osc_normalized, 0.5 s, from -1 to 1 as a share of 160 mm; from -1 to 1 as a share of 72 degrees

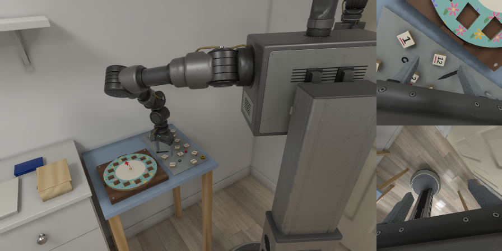R 454 -358 487, 0 0 -100, 0 -100 0, 110. L 338 499 51, 0 0 -100, 60 80 -1, 79. Camera -621 376 755, 86 -1 -50, -3 -100 -4

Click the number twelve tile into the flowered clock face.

[0.000, 0.000, 0.000, 0.000, 0.000, 0.000, -1.00, -0.002, 0.001, -0.015, 0.005, -0.002, -0.003, 0.34]
